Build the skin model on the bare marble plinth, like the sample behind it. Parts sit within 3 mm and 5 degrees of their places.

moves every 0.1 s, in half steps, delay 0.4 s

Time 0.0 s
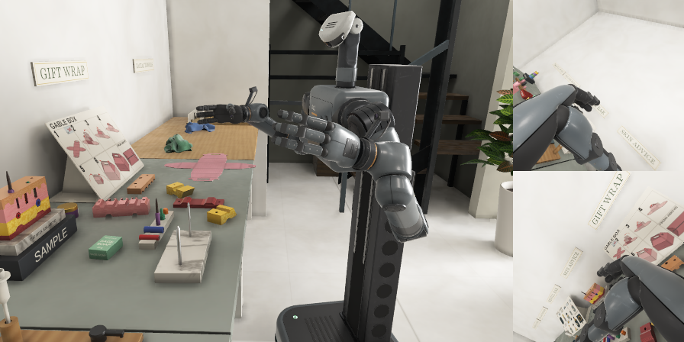C518 R462549562479491403402507520096t517487622i529606624m506607625r482607621e550596657 L512534423409487539533532589096t517513622i529394624m506393625r482393621e600611478

hold
R500496500 L500496500
R500488500e500488500 L500488500e500488500
R500474500e502474500 L500476500e500474502
R500462500e502460500 L500464500e500462502
R500454500e498458500 L502454500e500456498
R500446500e492456498 L500444500e504452490
R500450500e496458500 L500450500e502454492
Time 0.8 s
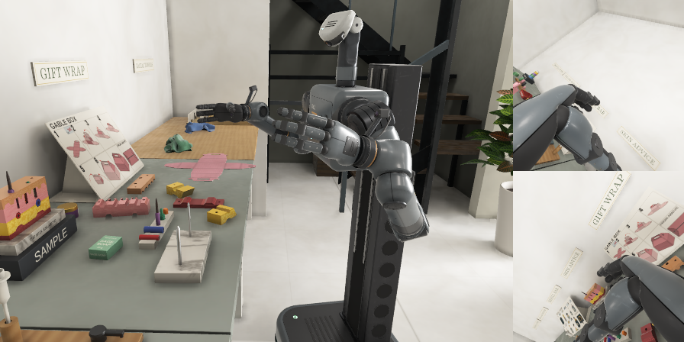C518 R461546562479491403402507520096t517487622i529606624m506607625r482607621e550594657 L512531423409487539533532589096t517513622i529394624m506393625r482393621e600608478

R500456500e500458500 L500456500e500458500
R500458500e500458500 L500456500e500458500
R500460500e502458500 L500458502e500458502
R500460500e502458500 L500460502e500460502
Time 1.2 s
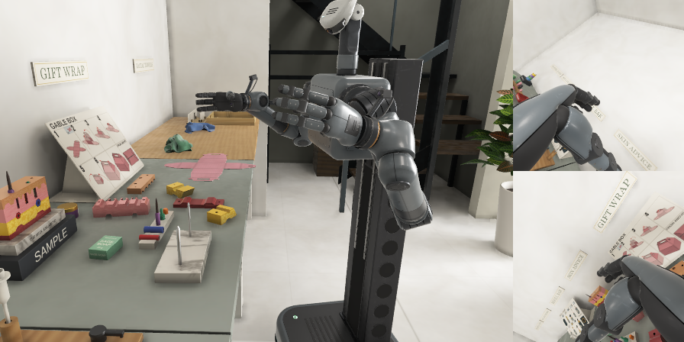C518 R462536562479491403402506520096t517487622i529606624m506607625r482607621e549587656 L512522423409487539533532589096t517513622i529394624m506393625r482393621e601601477

R500458500e502458500 L500458500e500458500
R500458500e502458500 L500458500e500458500
R500456500e500456500 L500456500e500458500
R500456500e500458500 L500456500e500458500
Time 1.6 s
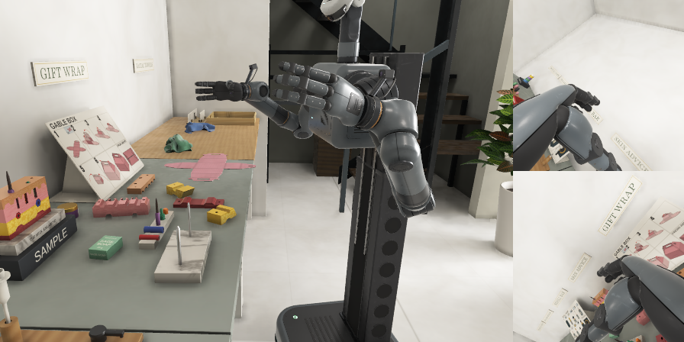C518 R461526562479491403402507520096t517487622i529606624m506607625r482607621e549576656 L512512423409487539533532589096t517513622i529394624m506393625r482393621e601589476

R500458500e500458500 L500458500e500458500
R500458500e502458500 L500460500e500458502
R500460500e502456500 L500460500e500458502
R500464500e506456502 L500462500e498460506
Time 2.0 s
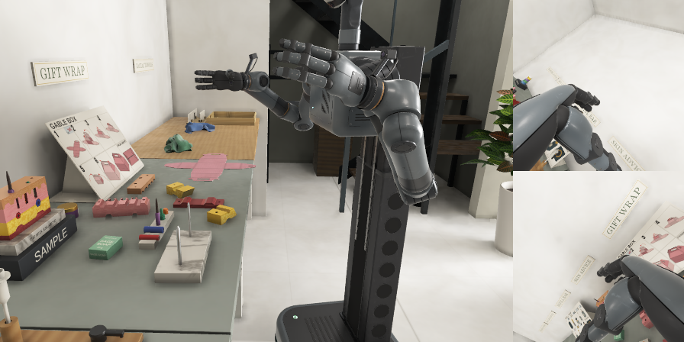C518 R461517562479492403402507520096t517487622i529606624m506607625r482607621e549566656 L512502423409487539533532589096t517513622i529394624m506393625r482393621e601580476

R500474500e510460502 L500472500e494466512
R500486502e508476502 L500486500e496482510
hold
R500500500 L500500500
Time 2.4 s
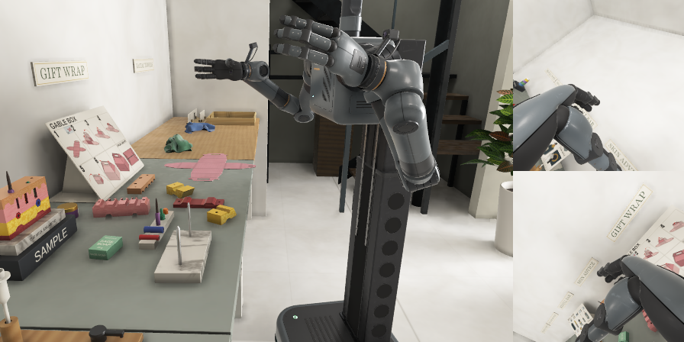C518 R461509562479491403402507520096t517487622i529606624m506607625r482607621e549560656 L512495423409487539533532589096t517513622i529394624m506393625r482393621e601573476

hold
hold
hold
B500500504
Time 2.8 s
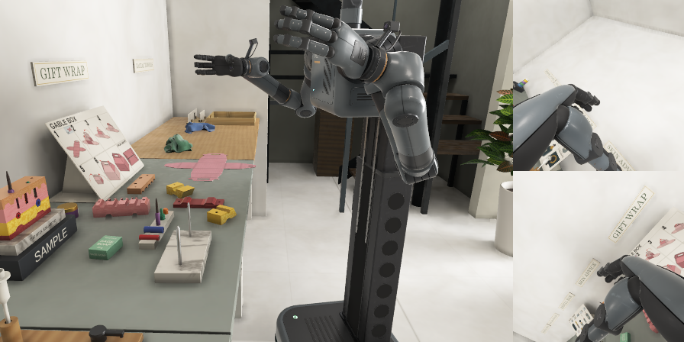C518 R462507563479491403402507520096t517487622i529606624m506607625r482607621e550554657 L512492423409487539533532589096t517513622i529394624m506393625r482393621e600569478

B500500515
B500500532
R500498496 L502500498 B500500548
L504500496 B500500559
L504500496 B500500567
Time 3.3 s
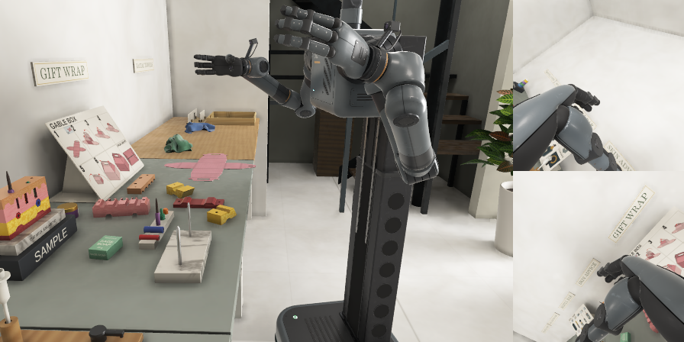C518 R461507561481491402402507519096t517487622i529606624m506607625r482607621e549554656 L513492423408487537532532589096t517513622i529394624m506393625r482393621e601569478

B500500572
R500500500 B500500575
B500500573
B500500567
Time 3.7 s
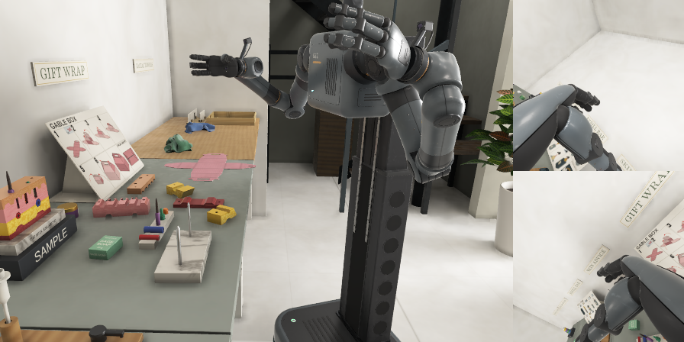C518 R461507544494492401400507505096t517487622i529606623m506607625r482607621e537554652 L532492415404487525519532593096t517513622i529394624m506393625r482393621e609569481

B500500558
B500500547
B500500533
R500500504 B500500517
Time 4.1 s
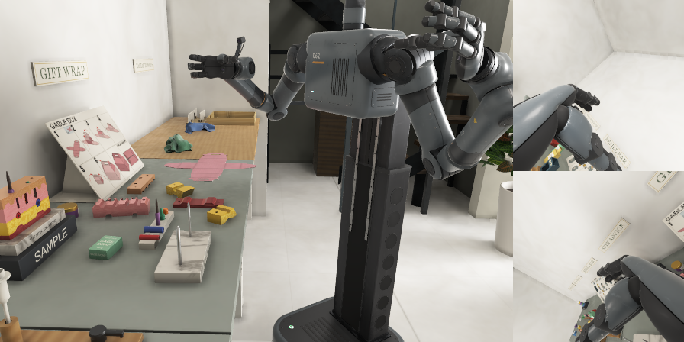C518 R467507516518491402402507481096t517487622i529606623m506607625r482607621e512554637 L566492407401487501497532595096t517513622i529394624m506393625r482393621e627569491

L496498502 B504500504
R498500504 B517500496
L494500498 B531500492
B538500491
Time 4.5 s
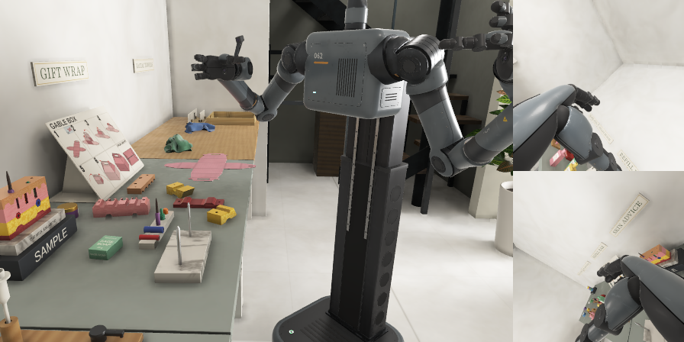C518 R471507504528491405405507471096t517487622i529606623m506607625r482607621e504554629 L582492407401487490487532594096t517513622i529394623m506393625r482393621e633569497

B534500493
B521500496
hold
hold
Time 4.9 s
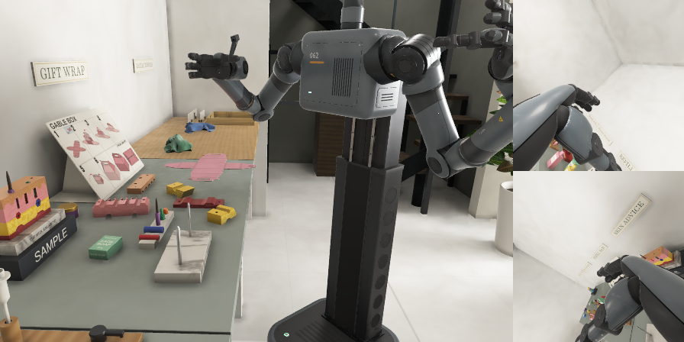C518 R465506502527491404404506472096t517487622i529606623m506607625r482607621e499554626 L574492402401487491487533594096t517513622i529394623m506393625r482393621e627569492

hold
hold
hold
hold
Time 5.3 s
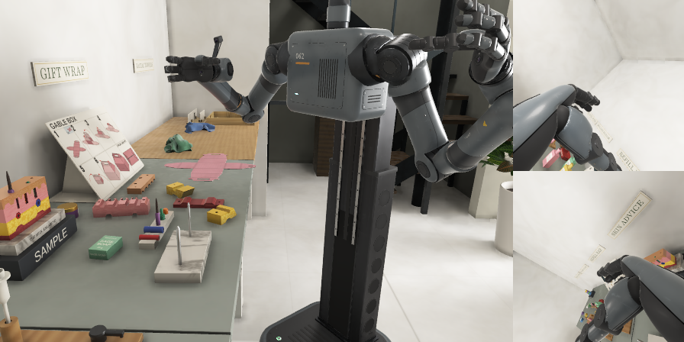C518 R457507498526491404404506473096t517487622i529606623m506607625r482607621e493554622 L565492397401487493489532594096t517513622i529394623m506393625r482393621e619569485

hold
hold
hold
L496498500502502502500
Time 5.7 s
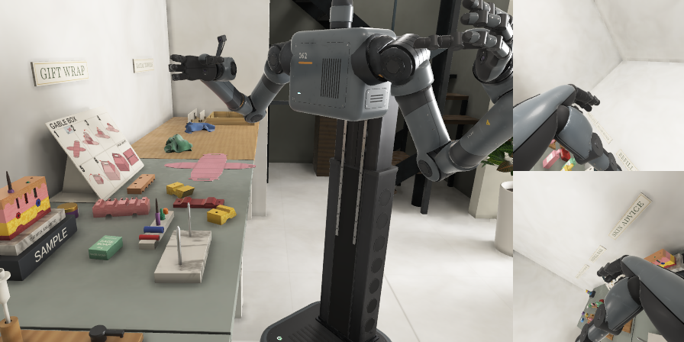C518 R457507497526492404404507473096t517487622i529606623m506607625r482607621e493554622 L565492396401487492489532594096t517513622i529394623m506393625r482393621e619569486

L490494500504506508500
L486486504508510518500e498502498
L486478510514514528500
L484472512522522536500e498500498
